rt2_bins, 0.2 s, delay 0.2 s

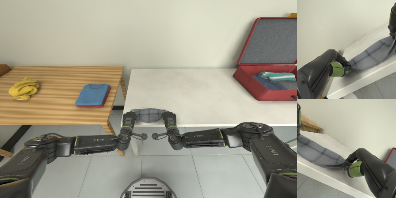R 513 -103 23, 61 9 -79, 79 -1 61, 0, tips 15 46 122, 20 57 125, 4 55 124, -13 51 121, -27 53 110. L 511 92 24, 61 -9 -79, -79 0 -61, 0, tips 17 -40 125, 23 -52 126, 8 -49 126, -13 -47 122, -28 -49 109. Base. Head 0 46. Camera 103 0 625, 69 0 -72, 0 -100 0

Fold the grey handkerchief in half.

0 127 127 129 128 123 128 254 127 115 136 128 136 132 128 132 130 128 132 128 127 132 128 128 128 129 130 121 130 255 126 142 138 129 119 134 128 124 130 128 125 128 128 125 128 128 128 128 128 128
